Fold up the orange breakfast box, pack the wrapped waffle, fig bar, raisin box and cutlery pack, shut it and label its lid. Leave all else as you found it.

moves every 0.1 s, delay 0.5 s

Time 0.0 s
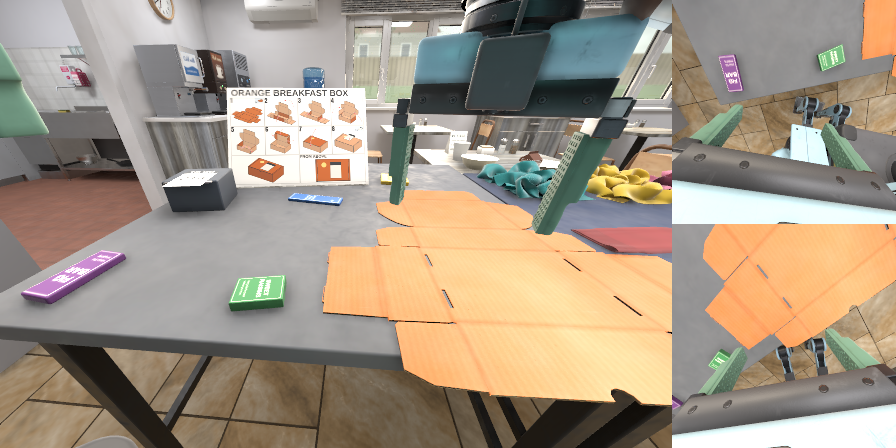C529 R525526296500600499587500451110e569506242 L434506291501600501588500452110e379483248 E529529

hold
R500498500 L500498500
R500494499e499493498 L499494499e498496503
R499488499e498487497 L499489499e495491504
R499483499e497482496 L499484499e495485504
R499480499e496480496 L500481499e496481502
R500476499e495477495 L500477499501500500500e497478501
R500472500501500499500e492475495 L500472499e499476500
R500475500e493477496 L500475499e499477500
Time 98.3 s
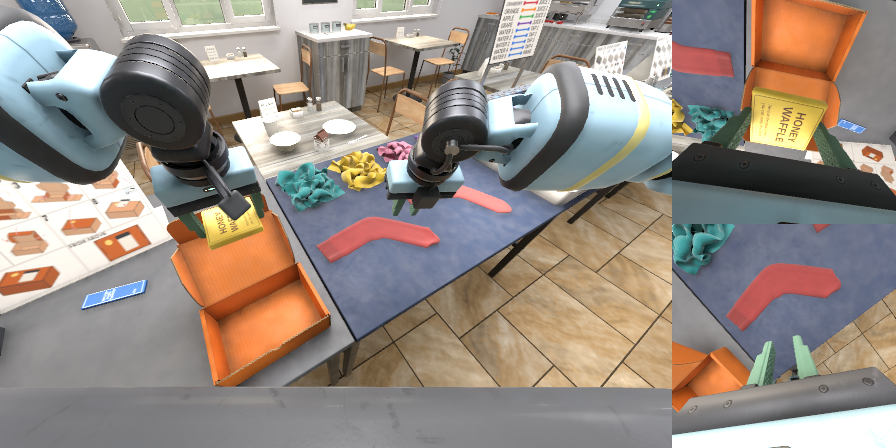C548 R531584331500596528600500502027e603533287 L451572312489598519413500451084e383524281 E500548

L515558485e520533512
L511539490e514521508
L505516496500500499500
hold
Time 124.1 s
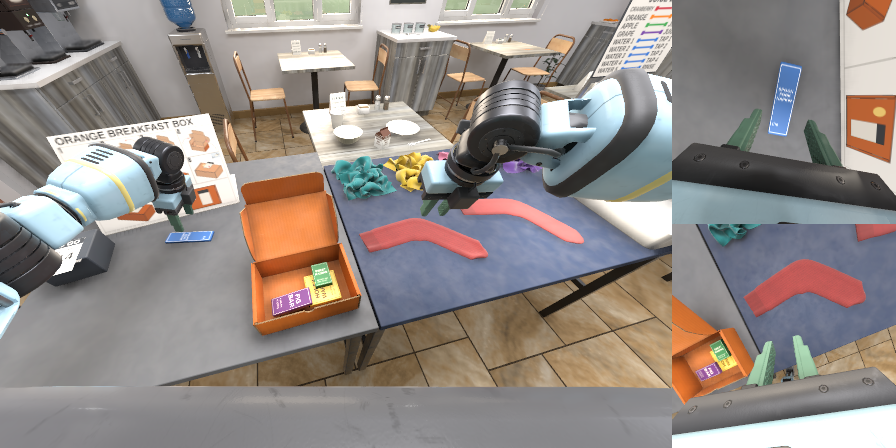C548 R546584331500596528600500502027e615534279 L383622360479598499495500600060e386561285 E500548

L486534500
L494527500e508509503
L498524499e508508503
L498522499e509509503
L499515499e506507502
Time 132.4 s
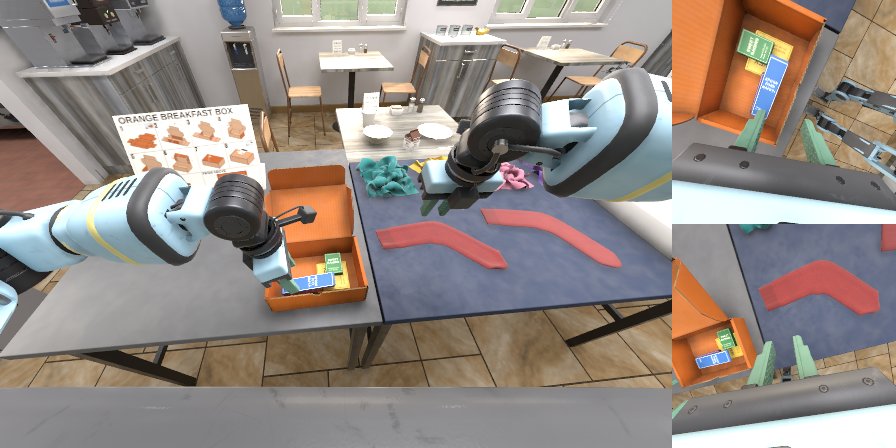C548 R545584331499596528600500502027e614534279 L472608306520598506527500404050e386560289 E500548

hold
hold
hold
R488524498495498504540 L503483517500502502540
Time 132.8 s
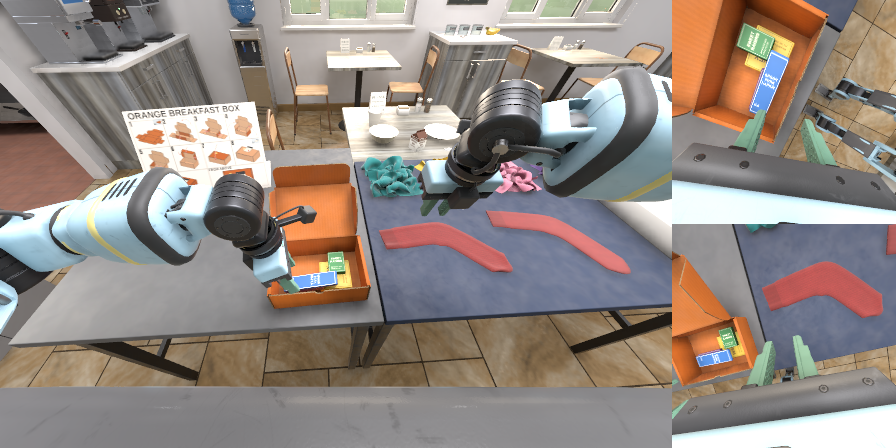C548 R546584331500596528600500502027e615534279 L473608306520598505527500404050e387560285 E500548

R477548496489496508540 L506466534499503504540
R472560495486495510540 L508459542499504505540
R472558496487496511540 L507460542499504505540
R472557494487496511534 L506459541499504505529
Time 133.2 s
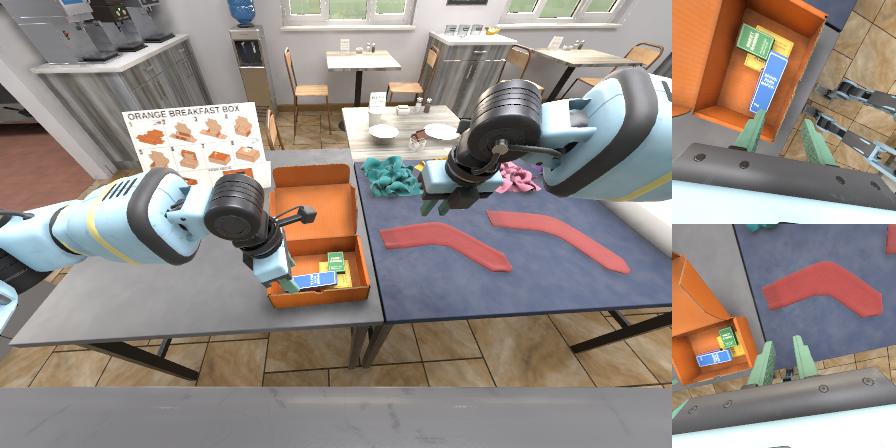C548 R546584331500596528600500503027e615534279 L472608306520598505527500404050e387560286 E500548

R474552494488496510500e484529509 L506460540500504504500
R483533497493497506500 L507460541500504504500
R494512499 L507461542500504505500
L507471541500503505500
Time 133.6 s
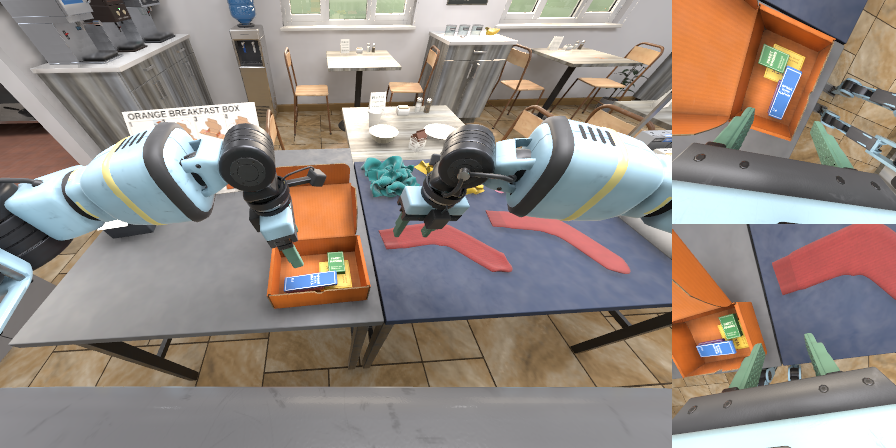C548 R536603329487598512599512507064e611543283 L475594320515599503523500403086e394553291 E500548

L507485541500503505500
L507505541500503505500
L507519540500503504500
L505521530500503503500
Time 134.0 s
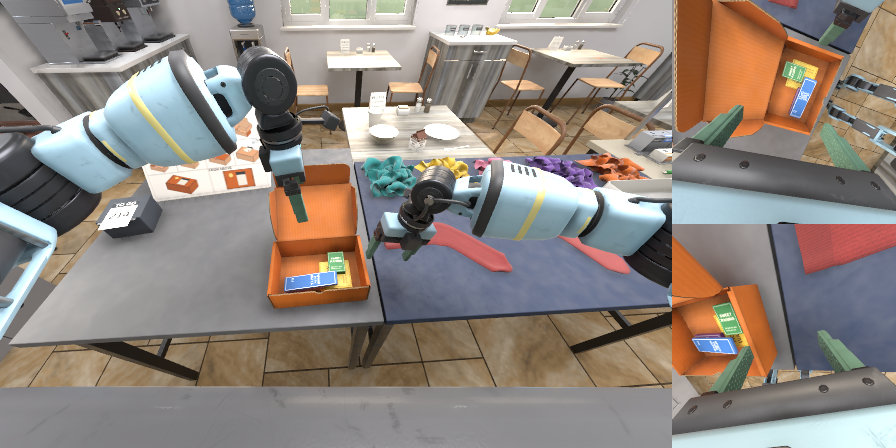C548 R527621328477597498597524509091e605555287 L477579335510600502517500402108e407542297 E500548

L501511514
R500499500
hold
hold
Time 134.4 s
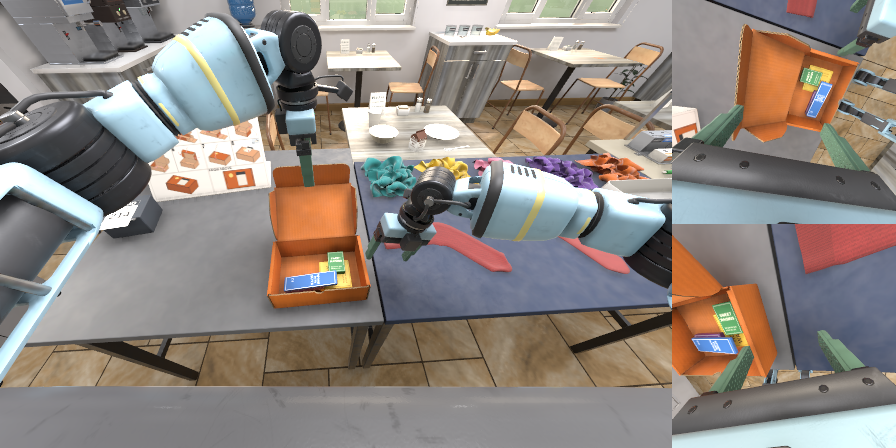C548 R527621328476597498597524509091e605555287 L480573355502600500512499401108e426536300 E500548

L501501501
hold
hold
R500500500499500500500
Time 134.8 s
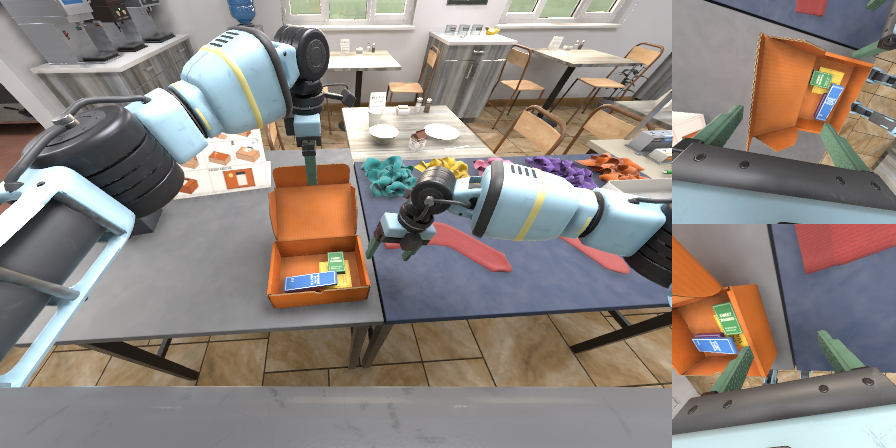C548 R527621328476597498597524509091e605555287 L481576361500600500510500400108e435537301 E500548

hold
hold
hold
R498509500501500500500 L499517504
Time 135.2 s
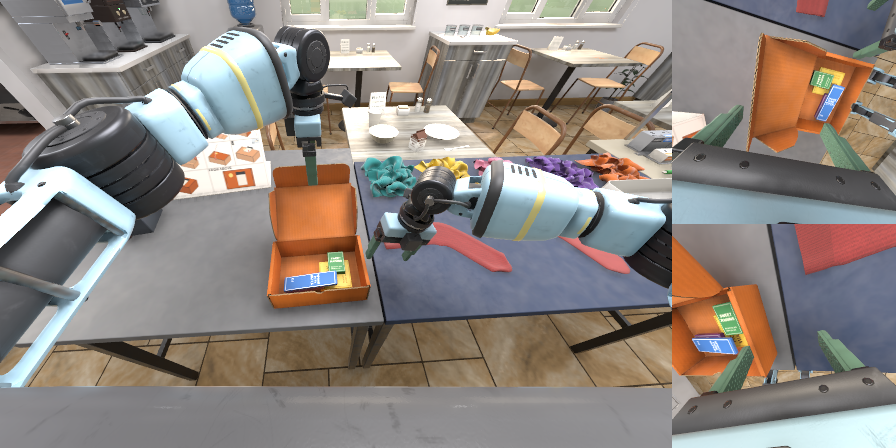C548 R527621328476597498597524509091e605555287 L481577361500600500510500400108e435537301 E500548

R495518499 L499534508e504514501
R496519499 L499542507500501501500e504517502
R498512500 L500537504
R500507499 L500536501500500500500
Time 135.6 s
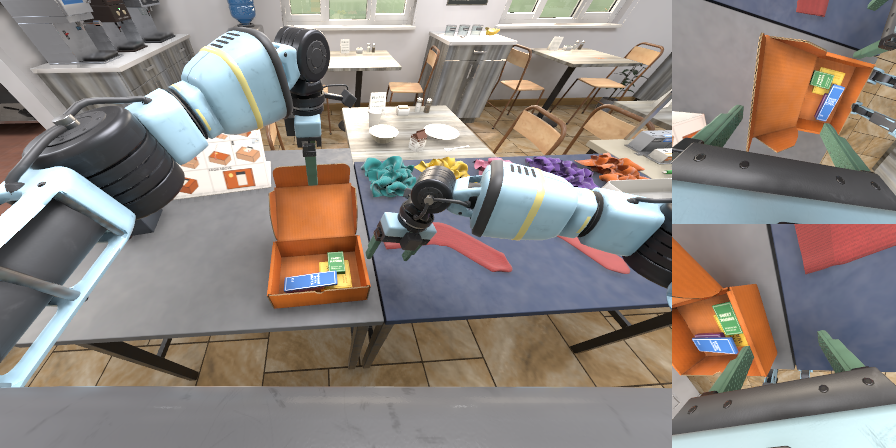C548 R527621328476597497597524509091e605555287 L481577361500600500510500400108e435537301 E500548

L500531499
L500519492
L501503485
L502490482
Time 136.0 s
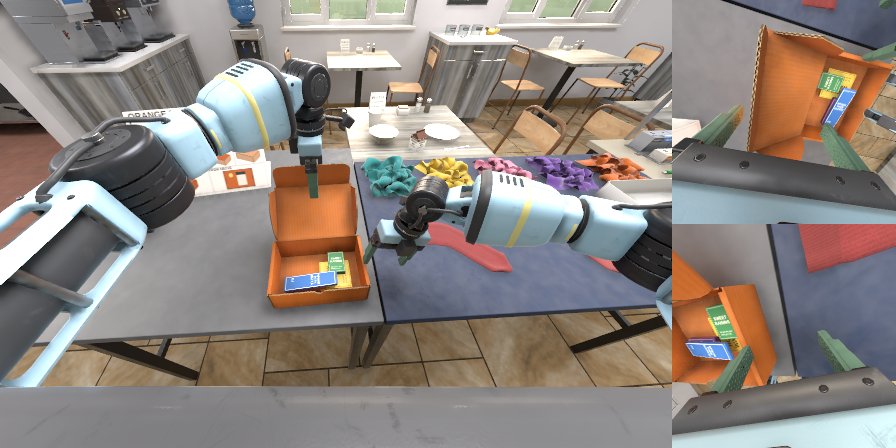C548 R526627328476597498597524509091e604558287 L481590363499600500509500400108e436542301 E500548

L502484480
R501505499500500498500 L502482479
L502483478e484490499
L502484478
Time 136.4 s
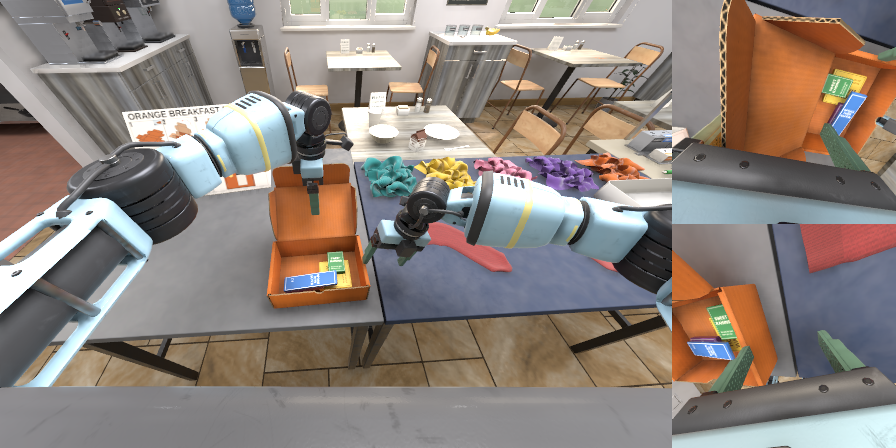C548 R526627328474597498596526509091e604559287 L481600361500600500509500400108e434549301 E500548

L502486479
L501492486
L500497495
hold
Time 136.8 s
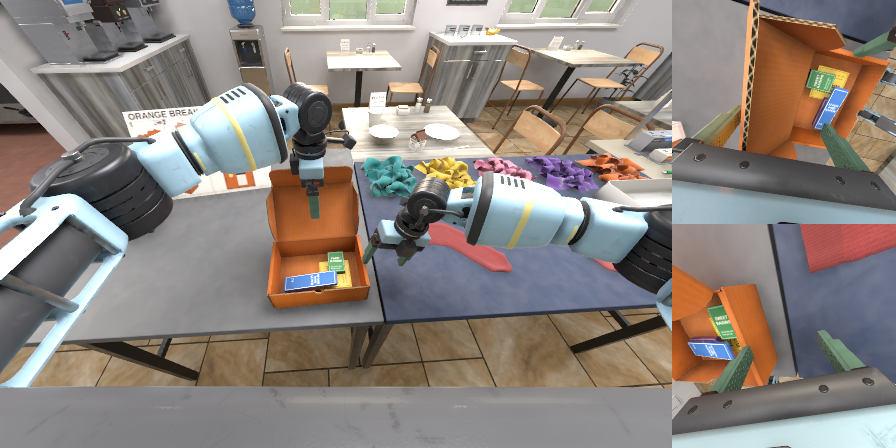C548 R526627328474597498596526509091e604559287 L482594352500600500509500400108e426547301 E500548

hold
L501499486
L503498470
L503503461
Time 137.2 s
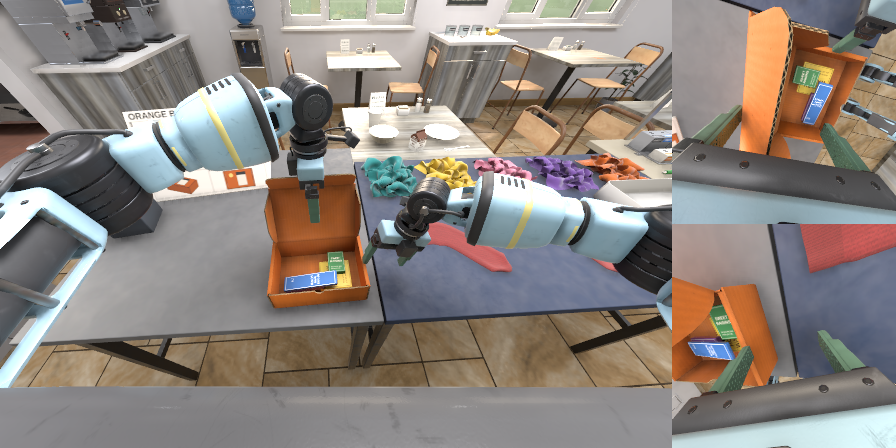C548 R526627328474597498596526509091e604559287 L483590345500600500509500400108e421544300 E500548

L504510460
L504514456496500499500e488508497
L504515454492500499500e491509498
L504518454487500499500e495515498
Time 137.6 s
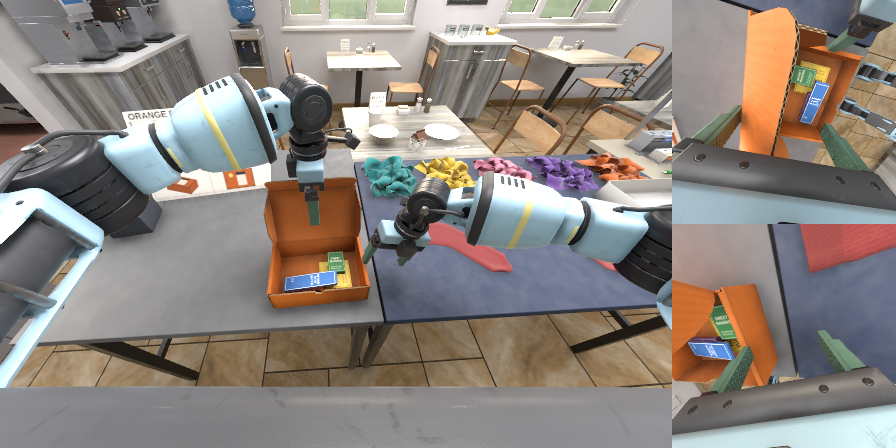C548 R526627328474597498596526509091e604559287 L483589341500600500509500400108e420545300 E500548

L503522458484500499500
L502517477
L501512494499500500500
L500507504504500500500
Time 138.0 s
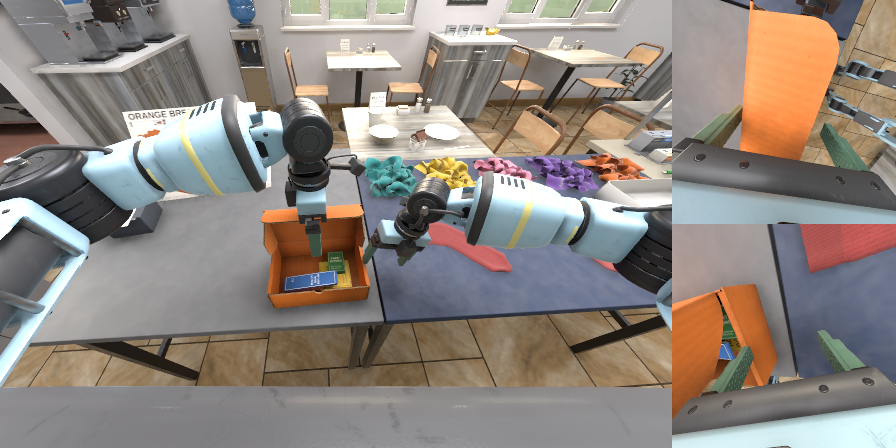C548 R526627328474597498596526509091e604559287 L485593323500600497509497400108e413548299 E500548

L499506508507500500486
L499505509508500501500
L500505508509500501478
L500507505514500501500
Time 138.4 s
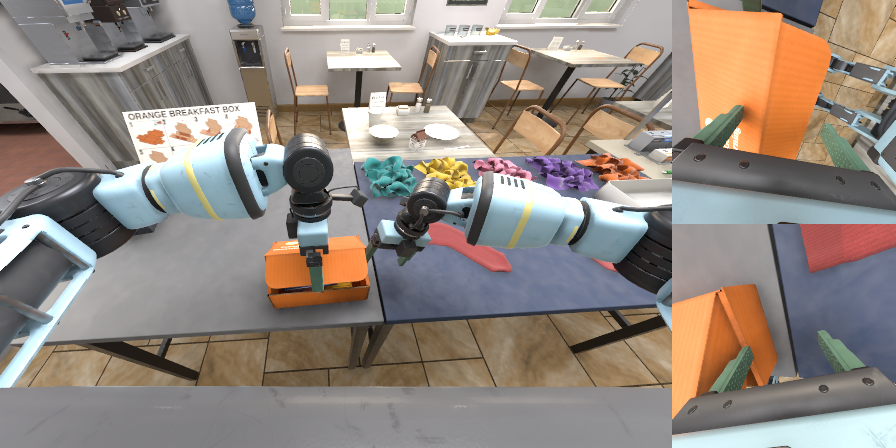C548 R526627328474597498596526509091e604559287 L486601309501598482509482402108e412554298 E500548

L500508503519500502482
L500508502522500502500
L500508502522500502493
L500507503522500501500
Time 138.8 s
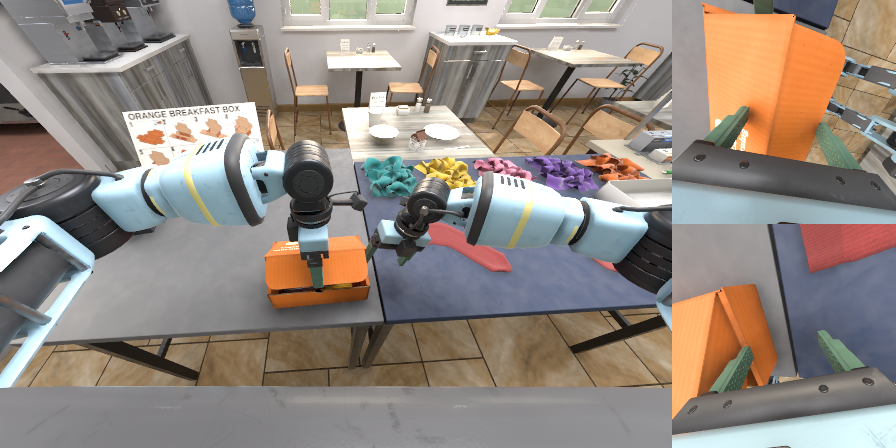C548 R526627328474597498596526509091e604559287 L485603312500600493510493401087e411554298 E500548

L500506503522500502495e506498502
L500506503522500502500e509499503
L500505504520500502495
L500504503513500501500
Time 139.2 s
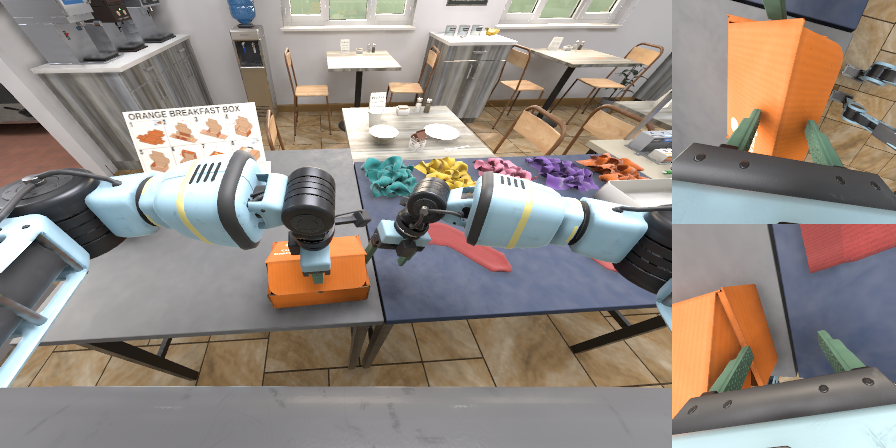C548 R526627328474597498596526509091e604559287 L485607313498598521509521403057e410554298 E500548

R501505499 L500502502505500500492
L500501502501500500494
hold
hold
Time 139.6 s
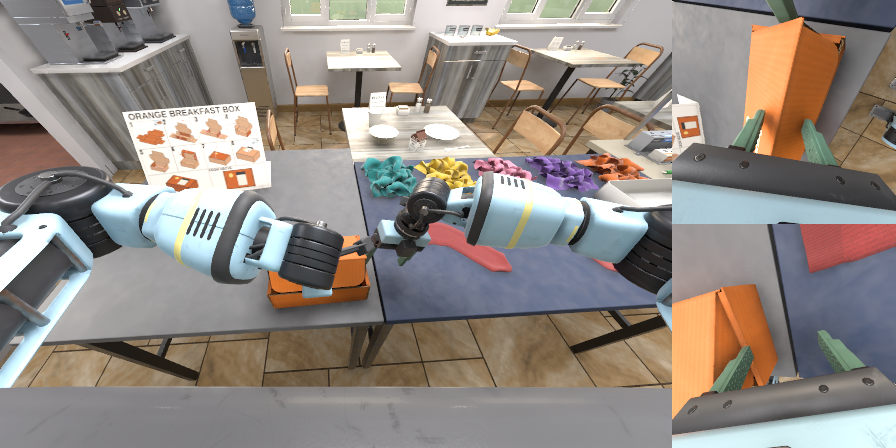C548 R526627328474597498596526509091e604559287 L485609314495586551508551414048e412553298 E500548

hold
hold
L500506499504500500500
L500511497508500501500
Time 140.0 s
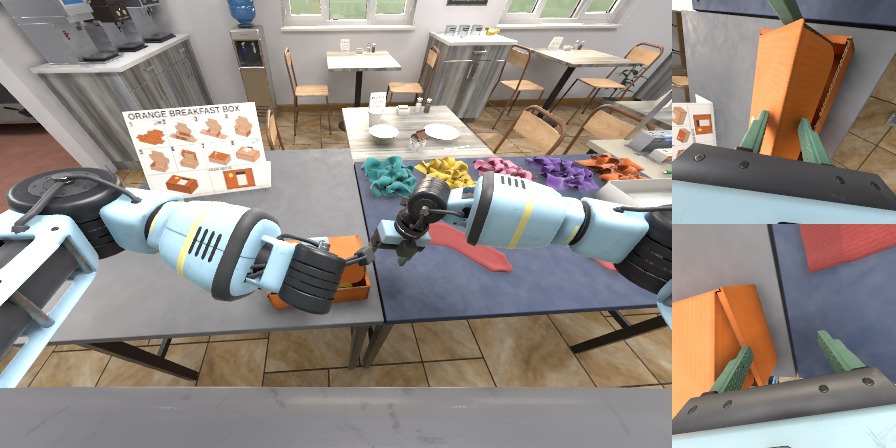C548 R526627328474597498596526509091e604559287 L485609314495581558508558419042e414554299 E500548

L500515496508500501497
L500514496504500501510
L501513494493500500504
L501511493482500498508
L500509493474501498500
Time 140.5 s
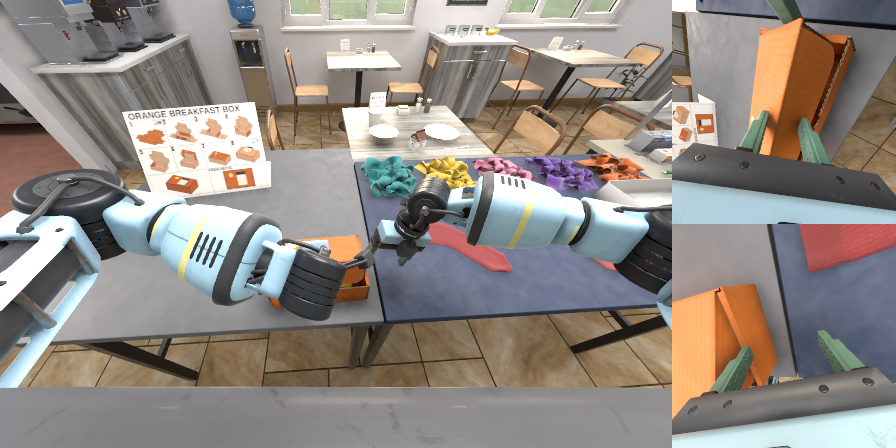C548 R526627328474597498596526509091e604559287 L485610314495580560508560420042e415554299 E500548

L500508493472501498500e486499497
L500508495472500498500e489500497
L500508496474500498500e493504497
L500506498476500498500
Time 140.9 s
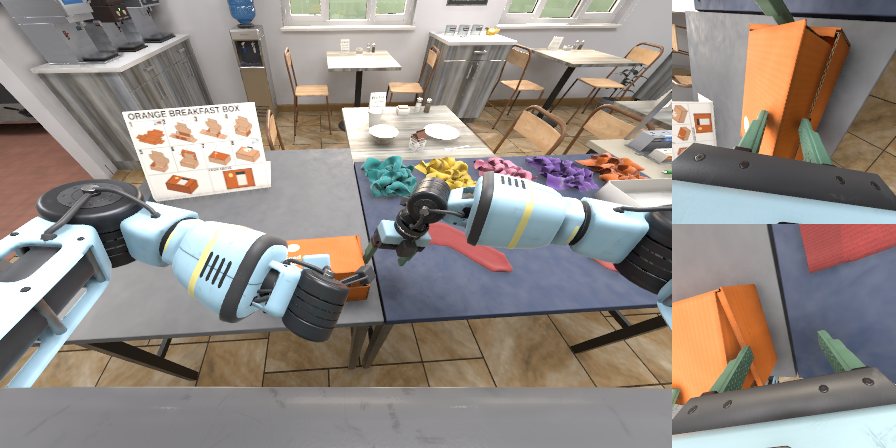C548 R526627328474597498596526509091e604559287 L486616311494580559508560420044e417559299 E500548

L500506498478500498500
L500506500483500498500
L500506500489500499500
L500506500494500500500
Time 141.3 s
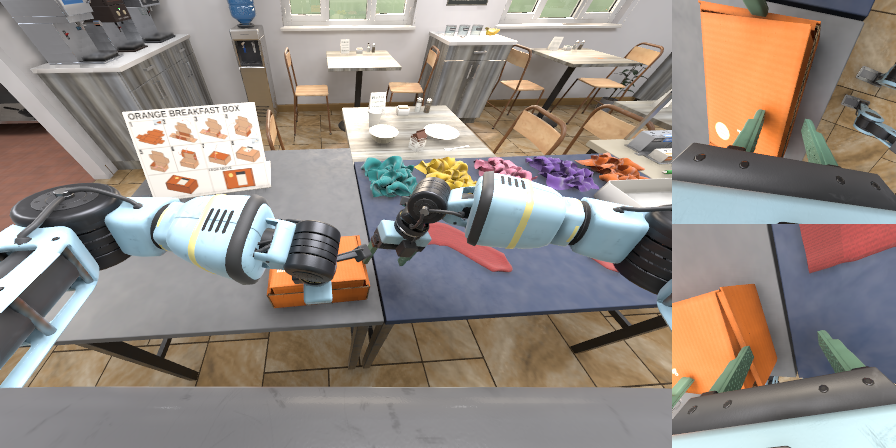C548 R526627328474597498596526509091e604559287 L486619309497597523509523403052e411559297 E500548

L500506500
hold
hold
hold
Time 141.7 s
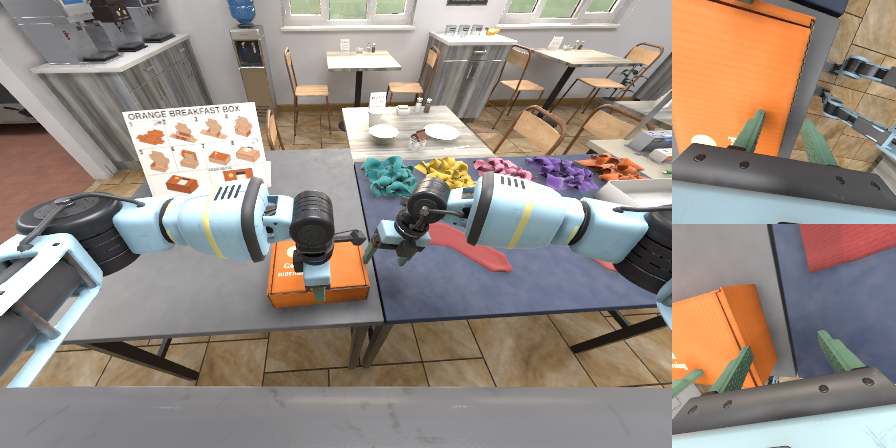C548 R526627328474597498596526509091e604559287 L486622308500600495509495401052e411562296 E500548

R504486500 L498485501
R505469504499500501460 L494468502500500500478
R492463521499500514460 L481466507504499500500
R480473534498500525460 L464480510507498501500e467482491
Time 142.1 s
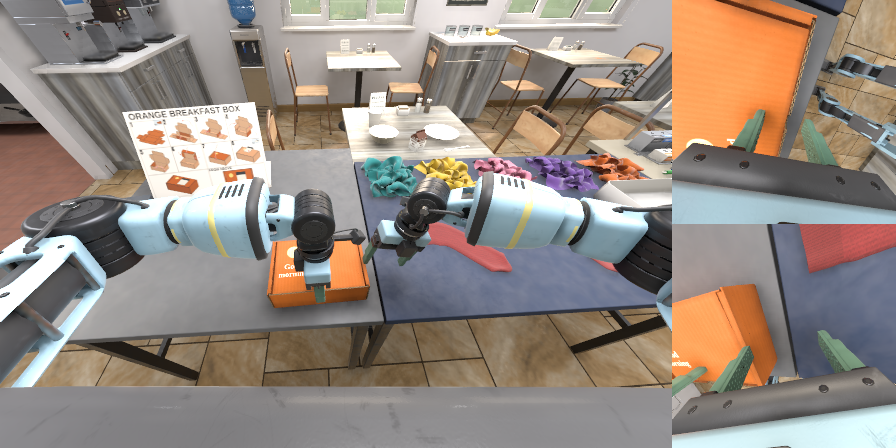C548 R526627328474597498596526509091e604559287 L486623308500600492509492401052e411563297 E500548

R483486527498500520460 L449492516510498502500e456486484
R493495512500500508460 L439498520512498503500e450490477
R498499501500500502461 L434500519513498503500e448493471
L434500518513498503500e450494466
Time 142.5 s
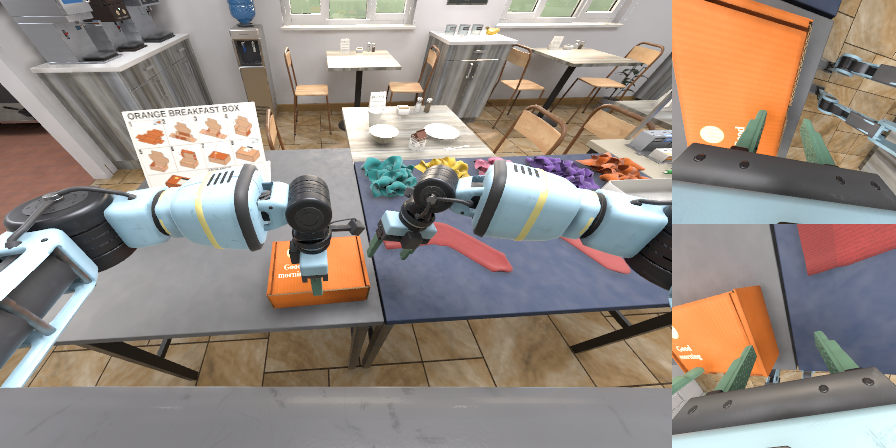C548 R527618329471596498595529509075e605556286 L484614308500600493509493401041e410560296 E500548

L434501519512497503500e454496463
L435501520512497503500e457495460
L434501519513498503500
L433499520514498503500
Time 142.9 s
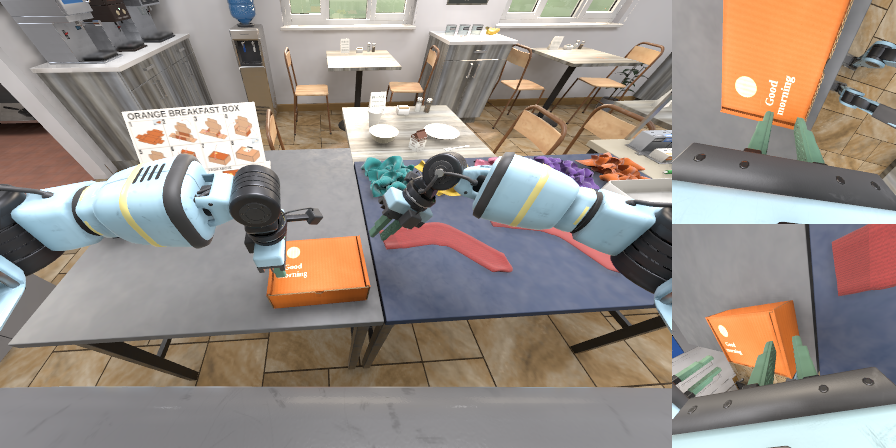C548 R521613338450587496586550508017e605559286 L461610315497600508512509401030e392554290 E500548

R500500500 L434500519513497503500
L434500519513497503500
L435499519513498503500
L434499519513498503500
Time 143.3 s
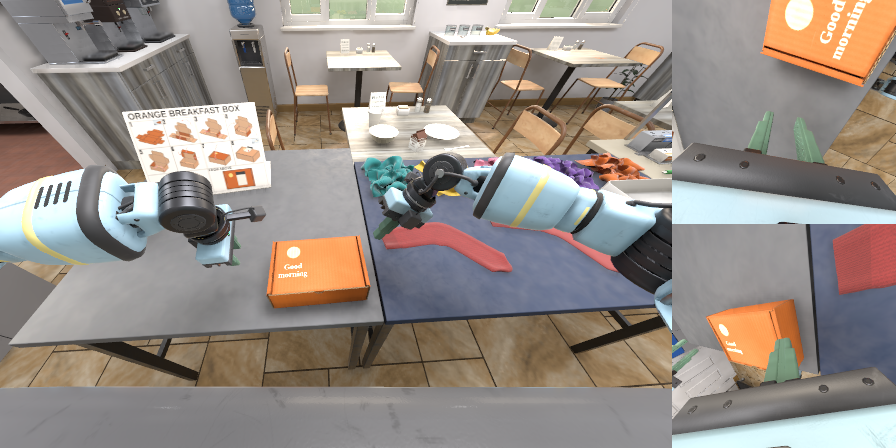C548 R521613338450586495586550508000e605559286 L433611323493596526515527405030e372552274 E500548

L434499519513497503500
L434499519513497503500
L435499519513498502500
L435499518513498502500
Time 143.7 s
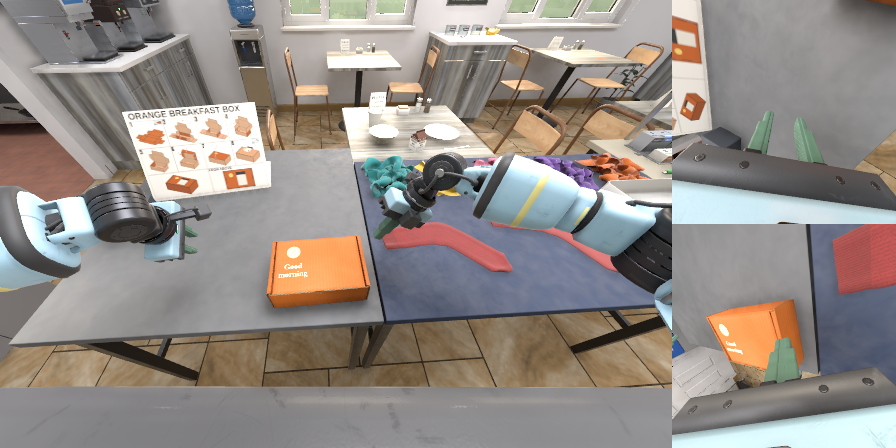C548 R521613338450586495586550508000e605559286 L405610331488589544517546413030e359551255 E500548

L434499518513497502500
L436498518513497502500
L439498518513498503500
L445499516511498502500e501500504
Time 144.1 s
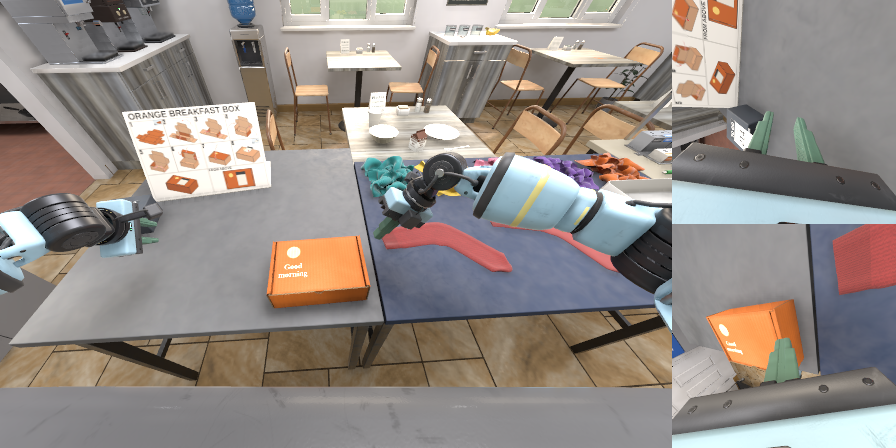C548 R521613338450586495586550508000e605559286 L376610339483578560518562424030e353551241 E500548

L464500511507498501500
L484499506504499501500
L496501502
hold
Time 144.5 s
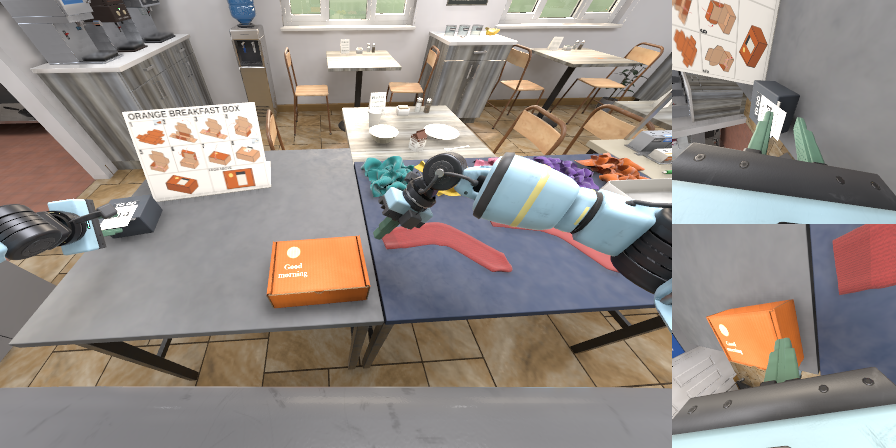C548 R521613338450586495586550508000e605559286 L348609347478565573518576437030e351551234 E500548

hold
hold
hold
hold
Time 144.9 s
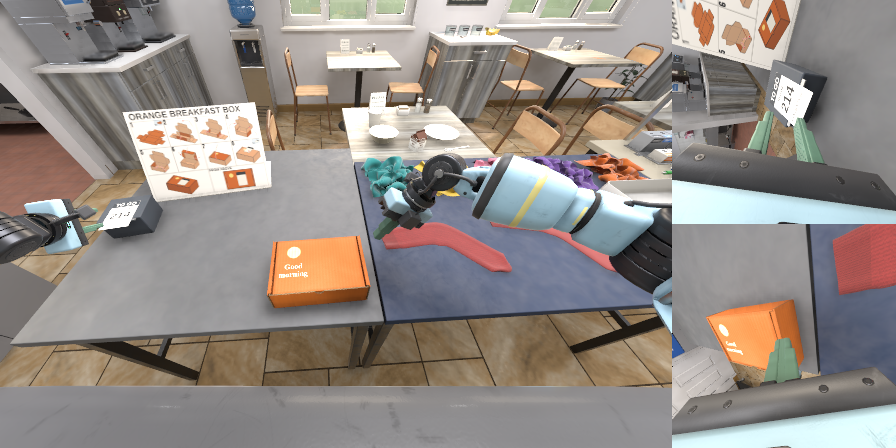C548 R521613338450586495586550508000e605559287 L335609351475558578517582445030e352551236 E500548

L501501500
R500500499
hold
R500500500
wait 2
L500515502500503500500
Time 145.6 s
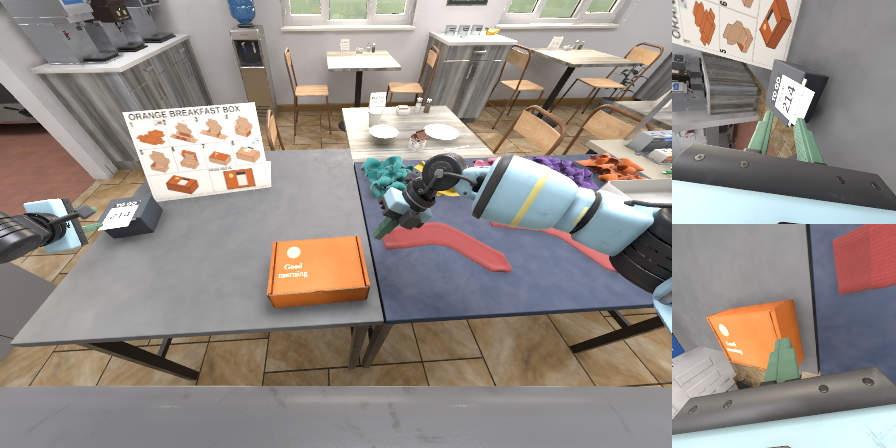C548 R521613338450586495586550508000e604559287 L334609351475557578517582445030e352551236 E500548

L499528504500505499500
L499533506500506499500
L498527508501505500500
L498519511
L497510513
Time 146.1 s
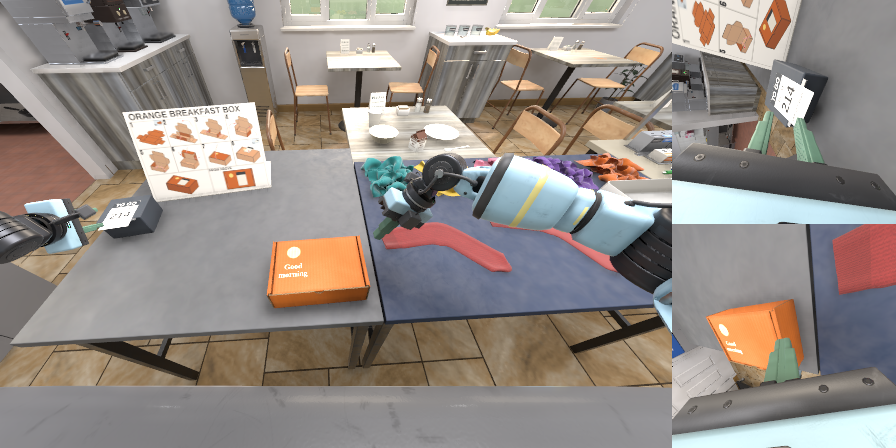C548 R521613338450586495586550508000e605559287 L335609351475557578517582445030e352551236 E500548

L498502511
L498497508
L499491504
L500489500
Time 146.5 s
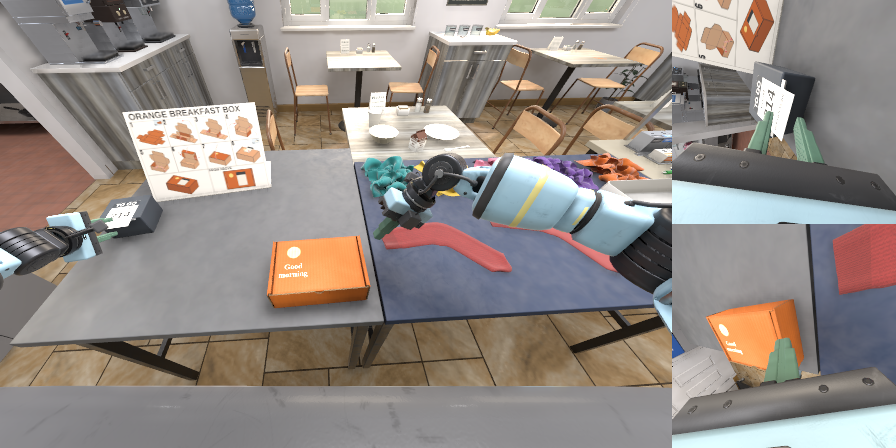C548 R521613338450586495586550508000e605559287 L334621353481557580513582444030e354556241 E500548

L500492498
hold
hold
L500501500499500500470
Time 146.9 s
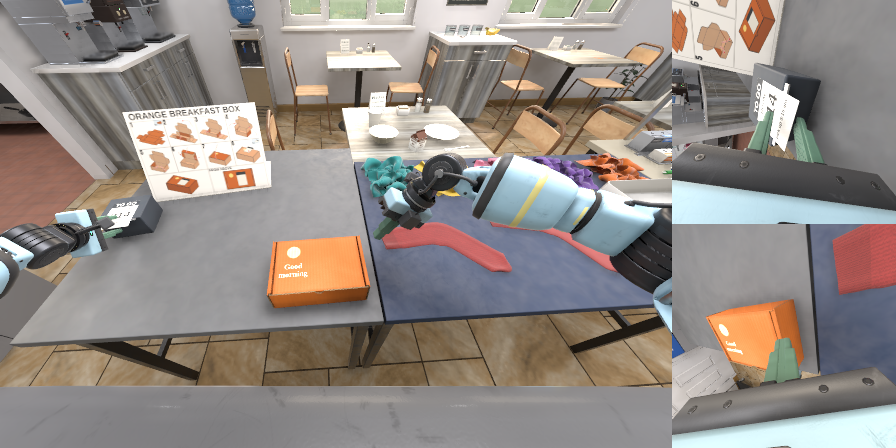C548 R521613338450586495586550508000e605559287 L333622358482557580513582444030e356557247 E500548

L500500500
hold
hold
L500501500500500500500
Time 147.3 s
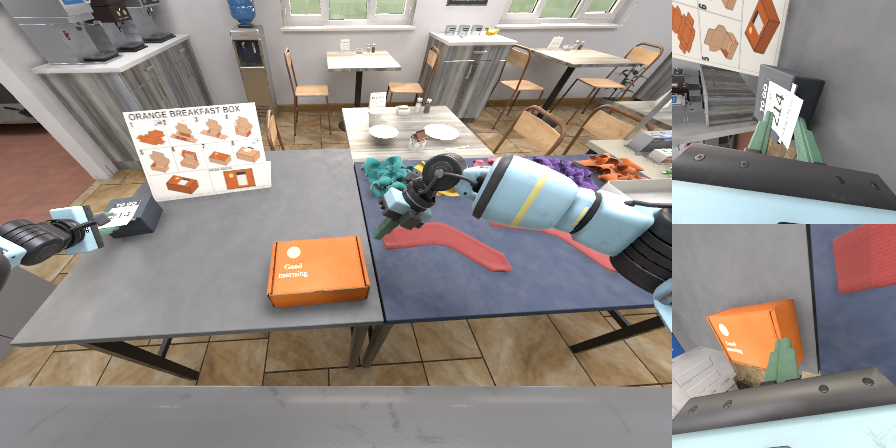C548 R521613338450586495586550508000e605559287 L333620358482557580513582445030e355555246 E500548

L500502499
hold
hold
L500490502
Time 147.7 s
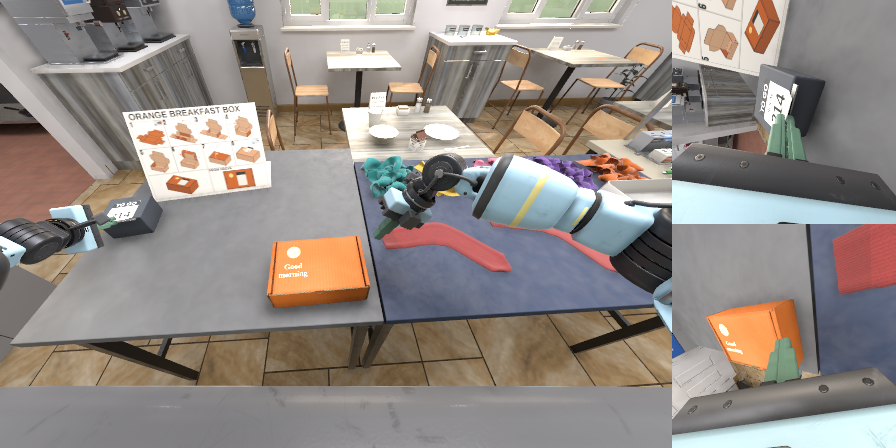C548 R521613338450586495586550508000e605559287 L333619358481557580513582444000e355555246 E500548

L499476505
L498463509e498484502
L500463509e499484501
L510464505
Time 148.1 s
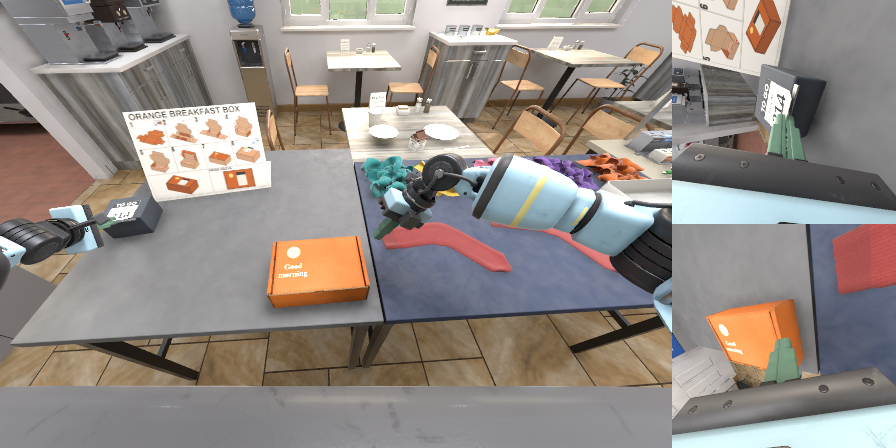C548 R521613338450586495586550508000e604559287 L333619358481557580513582445000e355555246 E500548

L523469498
L542484490500501500500
L556493486500502500500
L563499484500502500500
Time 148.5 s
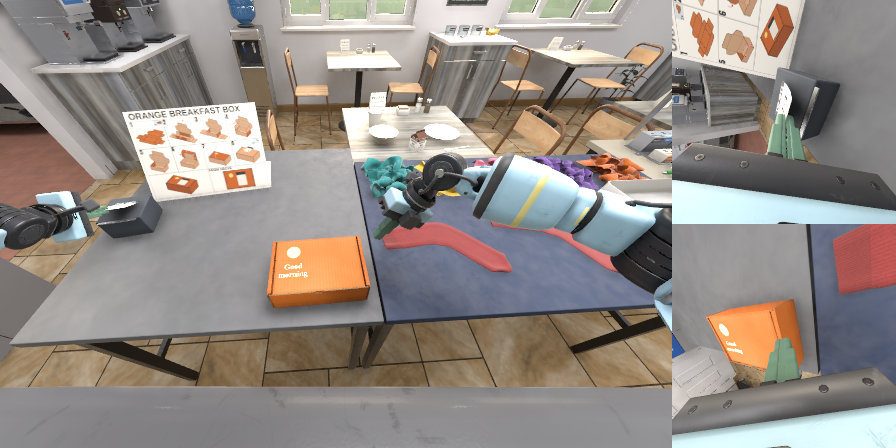C548 R521613338450586495586550508000e605559286 L333608360482557580513582444000e355550246 E500548

L565500484
L563501484501502500500
L564501485
L565501484500502500500e504500514
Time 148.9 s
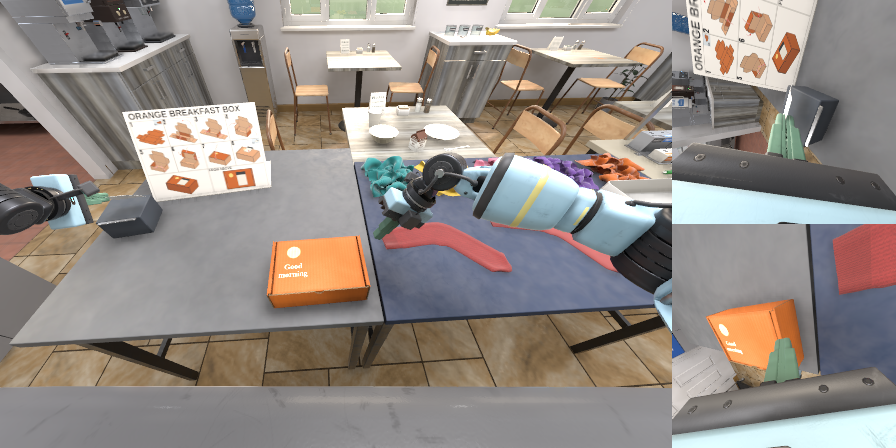C548 R521613338450586495586550508000e605559287 L346598358482558580512582444000e353547241 E500548

L564500484e506499520
L564500484500502499500e508501524
L564502484e511503530
L564501485500502500500
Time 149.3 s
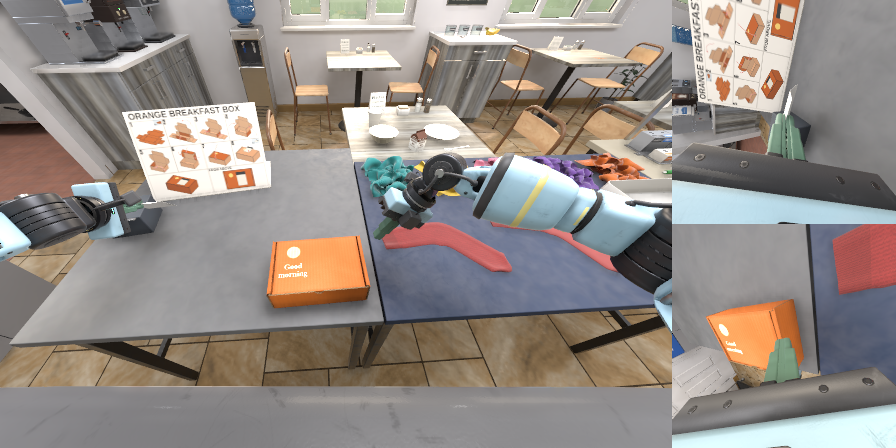C548 R521613338450586495586550508000e605559286 L373598351484557581511582444000e352548238 E500548

L564500484500502500500
L564500484
L565500484499502500500e533506548
L565501484e539506549
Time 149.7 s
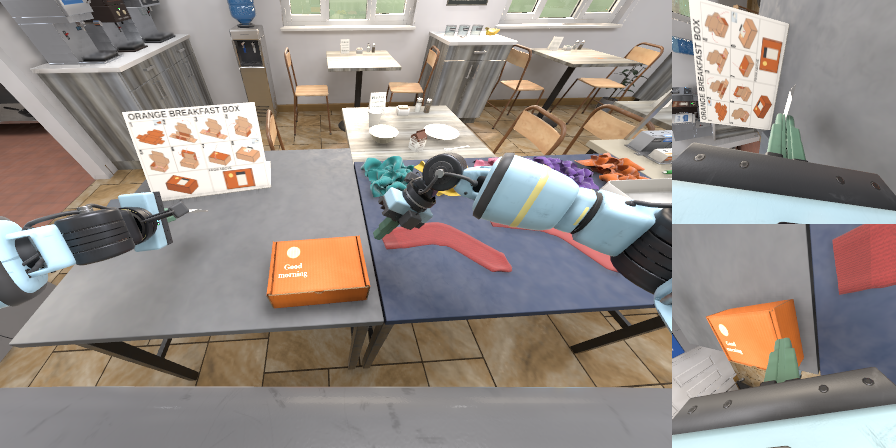C548 R521613338450586495586550508000e605559286 L401598344486557581510582444000e355549246 E500548

L563501484500502500500e545508547
L564501483e552511545
L564501483500501499500e557512541
L564499484500502499500e561512535
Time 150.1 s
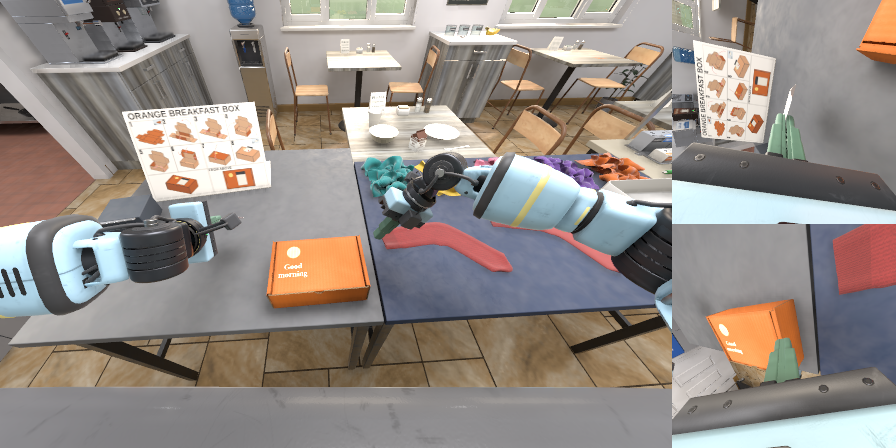C548 R521613338450586495586550508000e605559286 L428598338488557581509582444000e363551263 E500548

L564501483e565512530
L564500483500502500500e567511524
L560500485e563510516
L537501490e540506508
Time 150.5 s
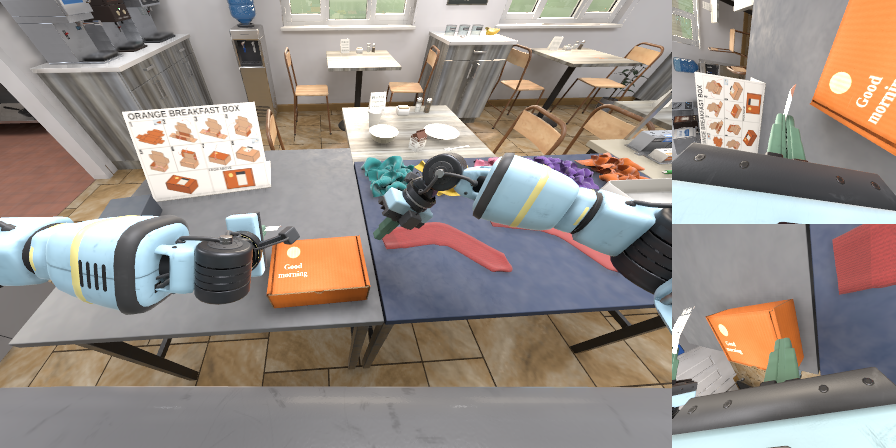C548 R521613338450586495586550508000e605559286 L456599331490557581507582443000e382555283 E500548

L513500496
hold
hold
R500500500
